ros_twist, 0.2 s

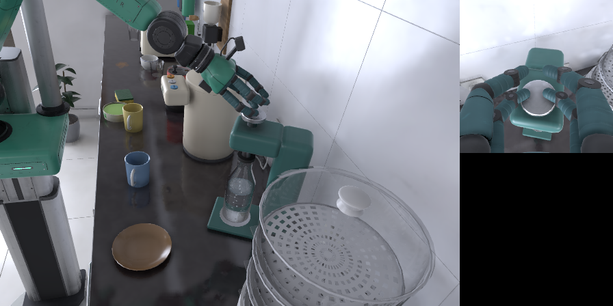R 259 652 1271, 25 81 -53, 96 -29 0, 17, tips 18 -17 147, 18 16 146, -18 17 146, -18 -17 147. Camera 901 359 1622, -76 29 -58, 27 96 12

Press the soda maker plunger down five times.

twist: {linear: {x: 0.003, y: 0.000, z: -0.059}, angular: {x: 0.00, y: 0.00, z: 0.00}}
gripper: {position: 0.018}
thumb: {thumb_x: 0.000, thumb_y: 0.000, thumb_z: 0.000}
index: {index_x: 0.000, index_y: 0.000, index_z: 0.000}
middle: {middle_x: 0.000, middle_y: 0.000, middle_z: 0.000}
ring: {ring_x: 0.000, ring_y: 0.000, ring_z: 0.000}
